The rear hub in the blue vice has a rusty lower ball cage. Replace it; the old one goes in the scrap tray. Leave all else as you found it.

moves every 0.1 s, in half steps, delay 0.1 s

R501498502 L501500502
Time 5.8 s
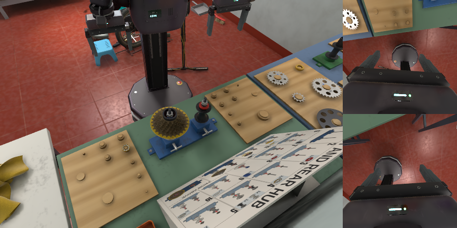C553 R450609401500600500404500471110e401541459 L550600418500600500404500471110e562536494

hold
R495496504
R489492504497502499500 L501498504
R480490504495504497500
R473486506494506495500e476500522
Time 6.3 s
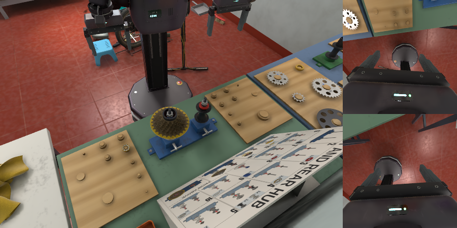C553 R449608401501600499404500472110e398541460 L550600418500600500404500471110e562536494

R467484508494508494500e472500532
R464482511493508492500e467506535
R460484513493508490500e459510538
R459486515492508488500e456514539
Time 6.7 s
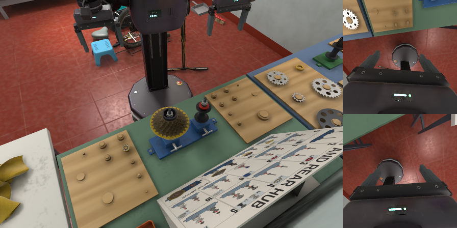C553 R441605403506600494403505477110e390542469 L550600418500600500404500471110e562536494

R460488519494508487500e452520542
R463492522493506485500e452528542
R470496524493506483500e449536543
R477500526492504482500e450542541
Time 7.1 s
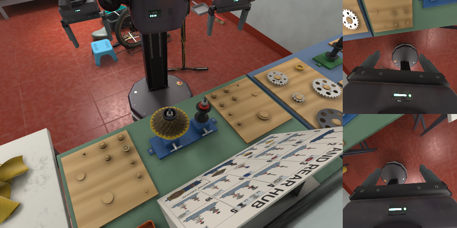C553 R432603407517598488403515482110e378549479 L550600418500600500404500471110e562536494

R486504528494500481500e451548536
R496508528495498478500e455554529
R507510529495494478500e457558524
R518510530494492481500e461560516
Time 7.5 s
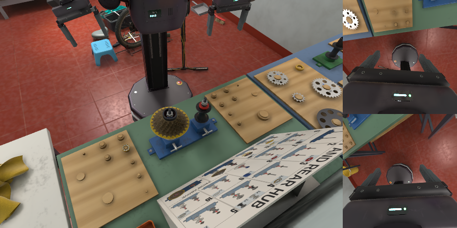C553 R430605412533593483406529481110e367562487 L550600418500600500404500471110e562536493

R528510529494490481500e467562508
R534510529494486481500e471562501
R541508529494484481500e477558495
R545506530493482483500e482554491
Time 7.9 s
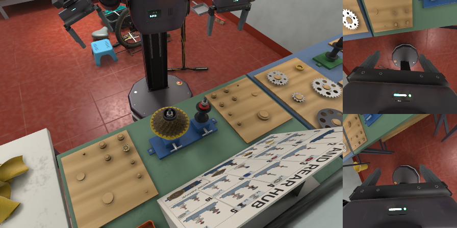C553 R436607418548586483414542471110e360576488 L550600418500600500404500471110e562536493

R548504531493482485500e488552483
R547502529494482489500e490546474
R545502530493482490500e495540477
R543502529493482492500e497534476
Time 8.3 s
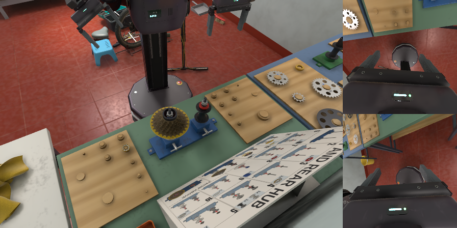C553 R446608424558580486423548457110e358586484 L550600418500600500404500471110e562536493

R538498528494484494500e500526475
R531500526496486495500e500522479
R526498521497488497500e500516479
R520498517497492497500e502512485
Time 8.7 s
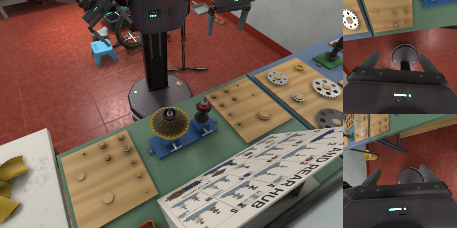C553 R454609429563577490431550447110e358591480 L550600418500600500404500471110e562536493

R514500512497494499500
R507500508
hold
hold
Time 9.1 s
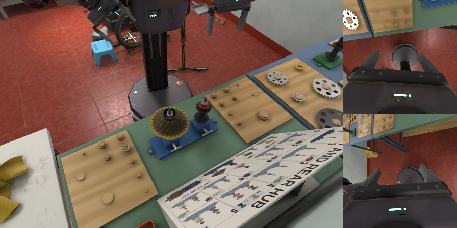C553 R456609431564576491433549444110e358592478 L550600418500600500404500471110e562536493

hold
hold
R501498504
R502498506
R502498506
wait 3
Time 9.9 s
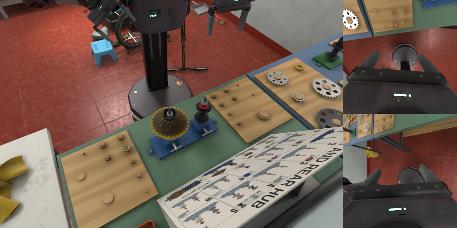C553 R456609431564576491433549444110e358592478 L550600418500600500404500471110e562536493

R503498503499498498500
R508496504501498496500e502508493
R511492503505496494500
R518490503506494492500
R524488503507492489500e508516464 L501500502
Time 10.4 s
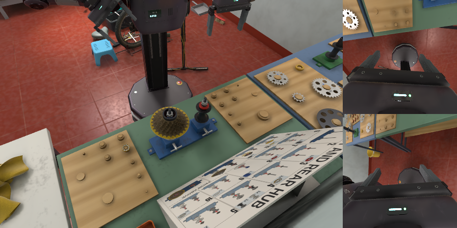C553 R458607431567574494437553443110e358594476 L550600418500600500404500471110e562537493

R530486507509490489500
R536482508512488490500
R541484510514486491500e522516436
R545482511514482491500e528508437
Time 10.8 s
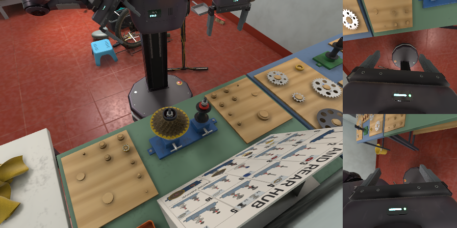C553 R465604432573568506446562443110e362598464 L549600418500600500404500471110e562536493

R548482514513480494500e535502432
R553486517513480500500e544490425
R557488520514478504500e551476427
R557492522511478509500e550462434
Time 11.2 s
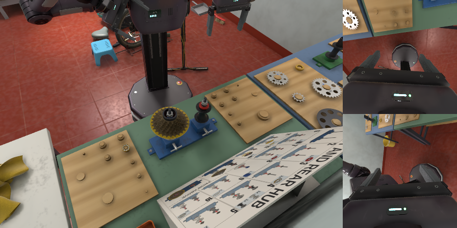C553 R476601435572565524456569443110e370595449 L549600418500600500404500471110e562536494

R555498522509480514500e559452440
R553502523509484520500e564444444
R550508520506488525500e570432455
R546512513501490529500e570422468
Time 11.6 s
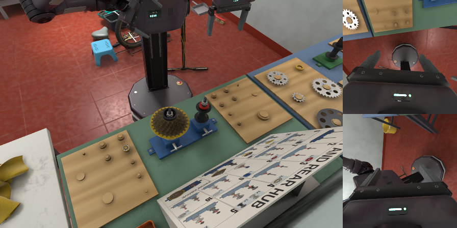C553 R488601439559571539456568442110e384583437 L550600418500600500404500471110e562536494

R538516507495494531500e572416482
R530520501492500534500e570412495
R520520491490506535500e568412508
R512518479488510535500e567412521
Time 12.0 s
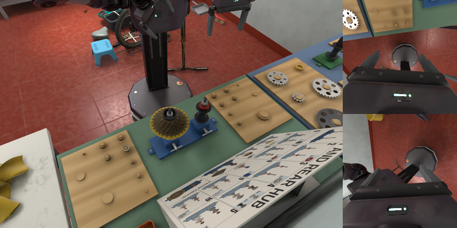C553 R495606439538585538442553439110e399564436 L550600418500600500404500471110e562536494

R504514472484514535500e565416532
R497506465480516531500e561422540
R490500461481518527500e554432546
R485494459481520525500e549440548
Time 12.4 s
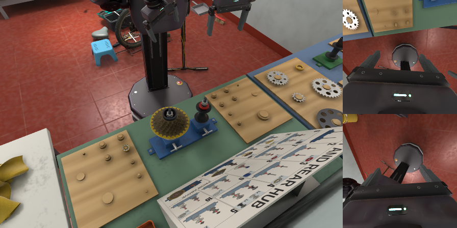C553 R496608432518595524425529441110e412546444 L550600418500600500404500471110e562536494

R481488460479520521500e546448546
R482482462481518519500e540458546
R481482466482516516500e536466541
R483482474485514511500e527474533
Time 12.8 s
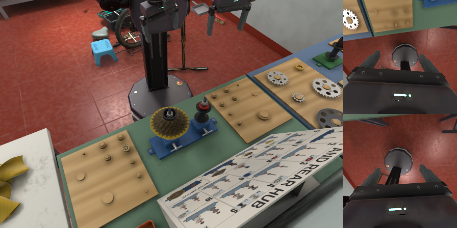C553 R492605422505599508414509451110e420537454 L550600418500600500404500471110e562536494

R485484480488512508500e520482525
R489488487491508505500e516490518
R494494494
R498496501498502501500
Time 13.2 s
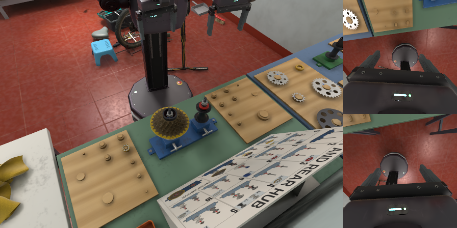C553 R489602418500600500410500457110e422534459 L550600418500600500404500471110e562537494

R499498503
hold
hold
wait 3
R499500503e502494493 Le507496496
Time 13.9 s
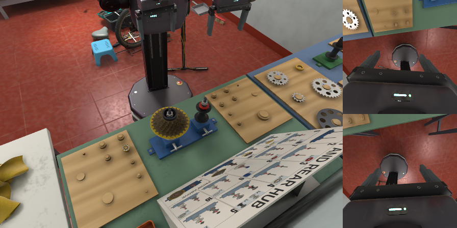C553 R489602418500600500409500457110e422534459 L550600418500600500404500471110e562536494

Re501490489
hold
Re500492487 Le511492494
Re500488485 Le515488493
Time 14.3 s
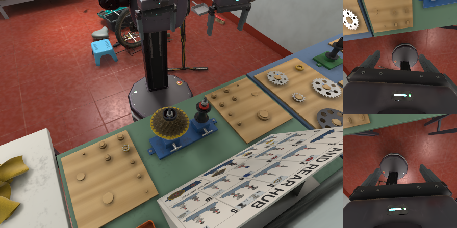C553 R489603418500600500409500457110e421532457 L550600418500600500404500471110e565535493

Re499486484 L499500503e517488493
R499502503e499488484 Le517488493
R498500501500500500500e499484484 Le515486493
Re498482482 Le516484491
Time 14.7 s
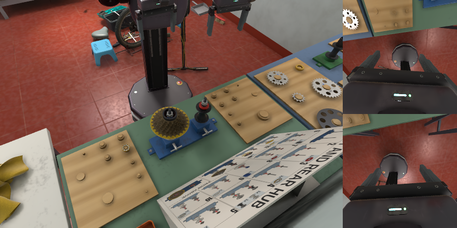C553 R489603418500600500409500457110e420529454 L550600418500600500404500471110e568531493

Re498482482 Le516484491
Re498480482 L501500502e516482491
Re500480481 Le516482491
Re500478479 Le515480489
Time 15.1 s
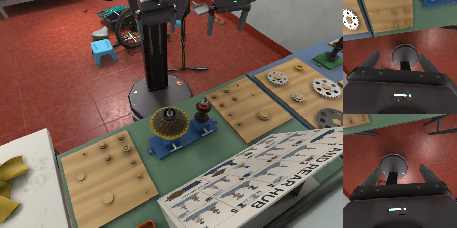C553 R489603418500600500409500457110e419524451 L550600418500600500404500471110e572527492

Re502478479 Le515478489
Re502476479 Le515478487
Re502476480 Le515478487
Re504474480 Le513478488
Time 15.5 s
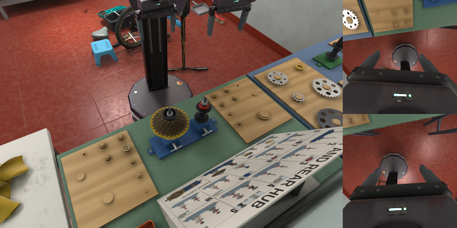C553 R489603418500600500410500457110e419519447 L550600418500600500404500471110e576522490

Re504476480 Le513478488
R501500502e504476480 Le512478486
Re506476479 Le510478486
Re507476481 Le508478485
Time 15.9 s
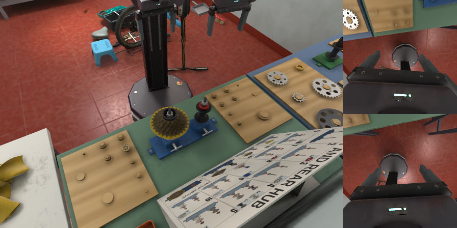C553 R489603418500600500410500457110e419513443 L550600418500600500404500471110e579516488

Re507476481 Le508478485
Re507476481 Le508478485
Re509476482 Le508478485
Re509476482 Le505478484
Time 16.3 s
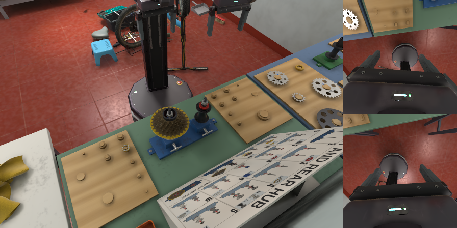C553 R489603418500600500409500457110e420507439 L550600418500600500404500471110e581511485

R499498503e509476482 Le505478484
Re511478482 Le505478484
Re511478482 Le503478484
Re512478484 Le503478484
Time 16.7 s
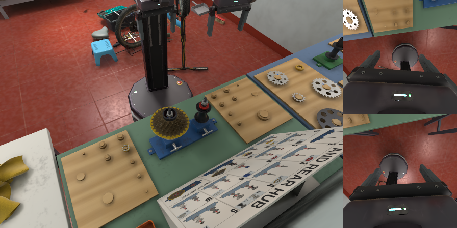C553 R489603418500600500410500457110e422502436 L550600418500600500404500471110e583506483

Re512478484 Le503480484
Re512480484 Le501480483
Re512480484 Le501480483
R499498503e514480483 Le501480483
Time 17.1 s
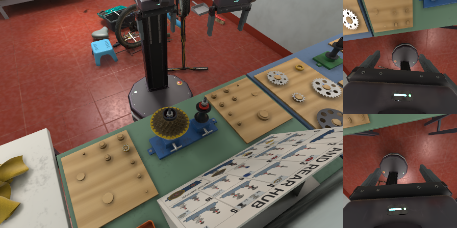C553 R489603418500600500410500457110e424497432 L550600418500600500404500471110e583501480

Re514480483 Le501480483
Re514480483 Le499480484
Re514482485 Le498480482
Re514482485 Le499482484
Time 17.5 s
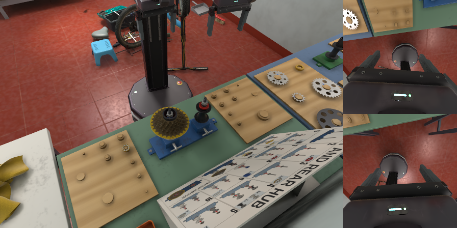C553 R489603418500600500410500457110e426492429 L550600418500600500404500471110e584496477

Re514482485 Le499482484
Re514482485 Le497482482
Re515484487 Le497482482
Re513486489 Le497486484
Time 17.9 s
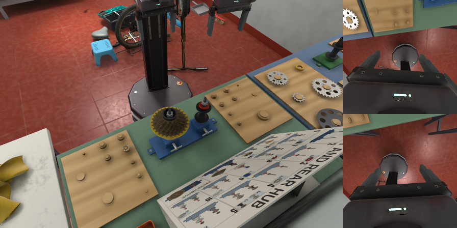C553 R489603418500600500410500457110e429488426 L550600418500600500404500471110e584492474

Re510490491 L499496503e498490488
R499496503e508492493 Le496490489
Re508492493 Le496492489
Re508494493 Le497494490
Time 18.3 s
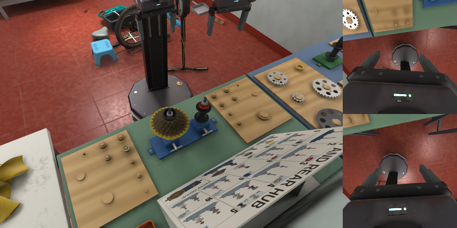C553 R489603418500600500410500457110e431485425 L550600418500600500404500471110e584489472

Re508496493 Le497494490
hold
Re507496496 Le496496493
hold
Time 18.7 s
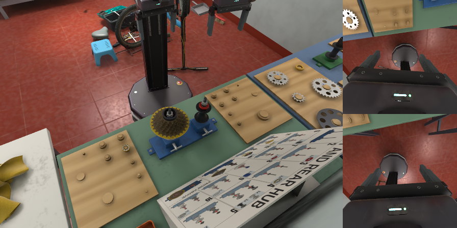C553 R489603418500600500410500457110e432484424 L550600418500600500404500471110e584488471

hold
hold
hold
hold
L490508514489504497495e514510504
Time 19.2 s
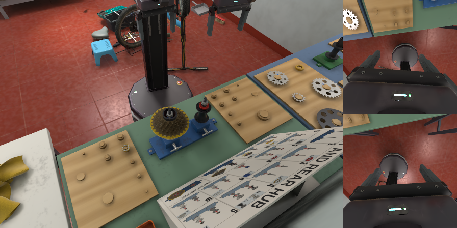C553 R489603418500600500410500457110e432484424 L550600418500600500404500471110e583487471

L479518526477506495488e526522511
L473524534472508492500e533536513
L470526537468508491481e533550513
L467524535466510492500e531558511
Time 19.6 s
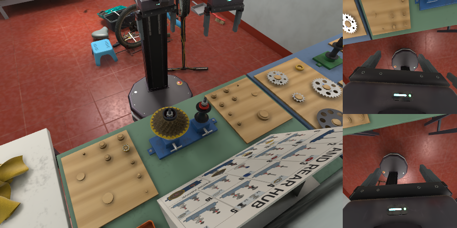C553 R489603418500600500410500457110e432484424 L546604424504599484403500476092e591494474

L467524535466510492493e529562512
L469524535467510494500e524568509
L467526535467510494494e519576515
L467524535465510494500e518578517
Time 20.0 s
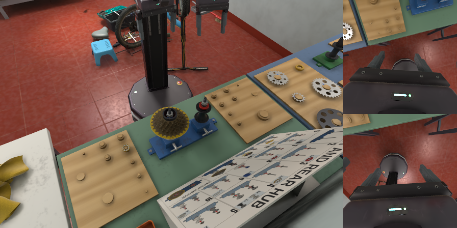C553 R489602418500600500410500457110e432484424 L539610431507591459401500483078e596509476

L467522535465508496493e518574524
L468518533470508497500e512550519
L470516530474508498500e491508492
L480512523478506496500e466474458
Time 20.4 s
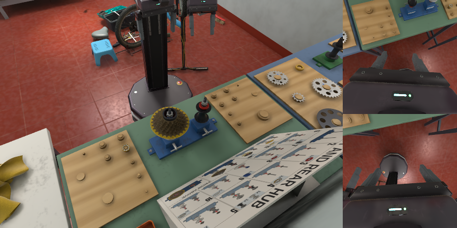C553 R489602418500600500410500457110e432484424 L532615439506579439401499490071e598520479

L491506511487502498500e479484473
Le509508510
Le524522530
Le525524534
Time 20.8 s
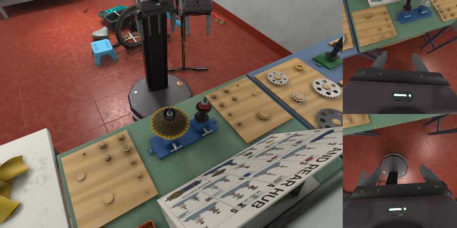C553 R489603418500600500410500457110e432484424 L530617441506574433400500491071e597520478

Le521526533
Le519528534
Le518532536
Le516534537
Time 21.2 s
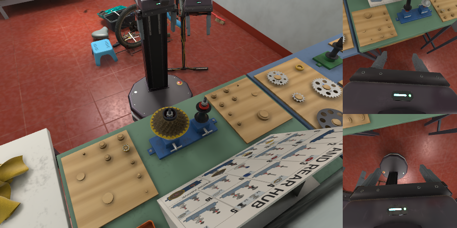C553 R489602418500600500410500457110e432484424 L530617441506574433400500491071e601527485

Le513532536
Le512534538
Le511534541
Le506538538
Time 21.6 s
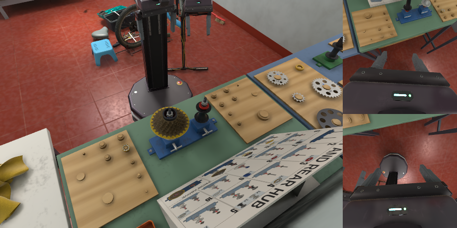C553 R489602418500600500410500457110e432484424 L530617441506574433400500491071e604534493

Le504538541
Le503538543
Le501538542
Le499536542
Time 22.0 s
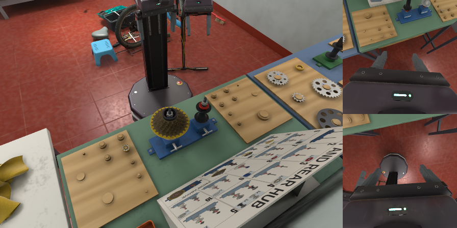C553 R489602418500600500410500457110e432484424 L530617441506574433400500491071e604542502

Le496536541
Le494534542
Le492534542
Le490534541
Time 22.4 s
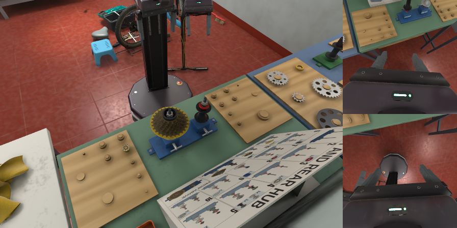C553 R489602418500600500410500457110e432484424 L530617441506574433400500491071e603550511

Le488534542
Le486532542
Le484530543
Le480532542
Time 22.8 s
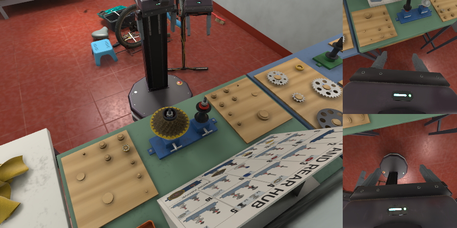C553 R489602418500600500410500457110e432484424 L530617441506574433400500492071e600557520

Le478532543
Le476530543
Le474530544
L494500506496500499493e473528540
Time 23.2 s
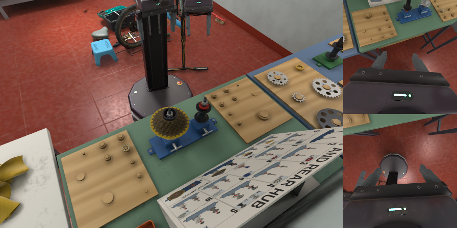C553 R489602418500600500410500457110e432484424 L530617441505574432400500492071e595563530

L481510519483504499500e475522527
L470518532472508498487
L466522538468508498500
L465522541466508498493
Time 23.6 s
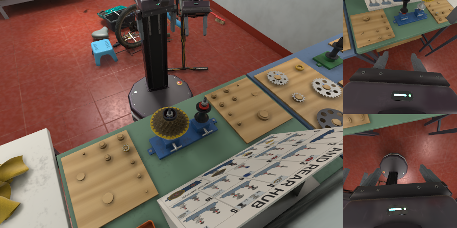C553 R489602418500600500410500457110e432484424 L526620445503563423400499496058e590567536

L465520541464510499500
L466520538466510498495
L469518535470508499500
L473512527475506501500
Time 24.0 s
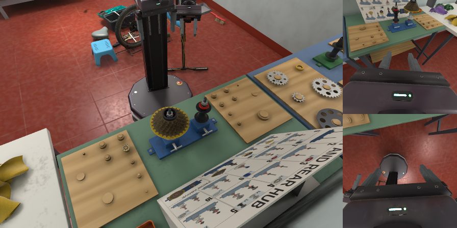C553 R489602418500600500410500457110e432484423 L519625454498542409400501503046e584571540

L486506515
L494502506
hold
hold
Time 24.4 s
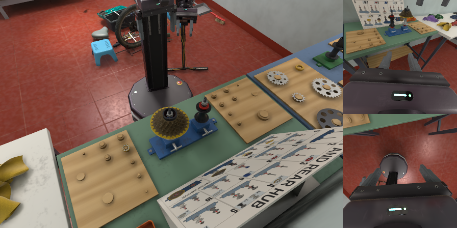C553 R489602418500600500410500457110e432484423 L516626456496534406400500505046e583572541

hold
R499498503
L499498503
hold
L499498503
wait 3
B505496502
B512491505
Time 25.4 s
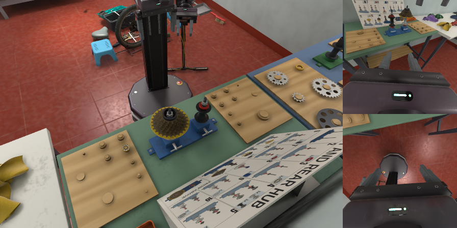C553 R489602418500600500410500457110e432484423 L516626456496534406400500505046e582572541

B520485509
B528479512
B535474515
B540470517
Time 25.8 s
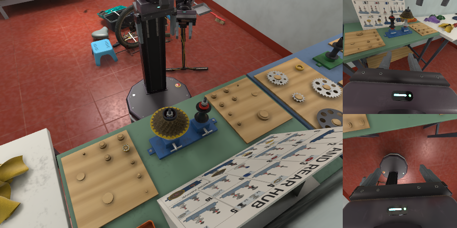C553 R488602407500600500411500455110e431484407 L514626446498534406400500502046e577572531

B545467519
B548464521
B551463522
B552462522
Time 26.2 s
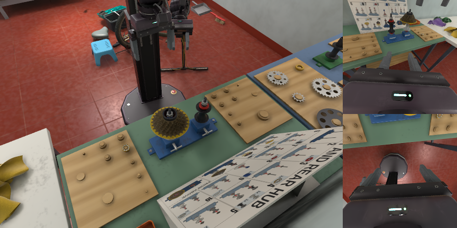C553 R487602384500600500414500449110e430484380 L511626424504534406400500496046e568572512

B552462522
B550463522
B548465521
B544467519
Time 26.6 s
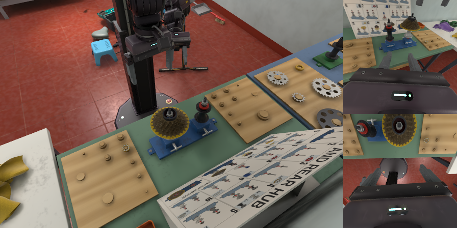C553 R488603357500600500417500444110e431484351 L508626400511535407401500489046e560572492

B539471517
B533475514
B526480511
B519486508
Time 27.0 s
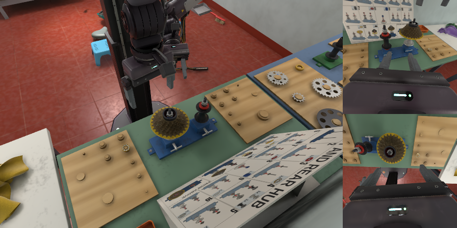C553 R489603339500600500420500440110e432484331 L508626382515535407401500484046e555572478

B511492505
hold
hold
hold
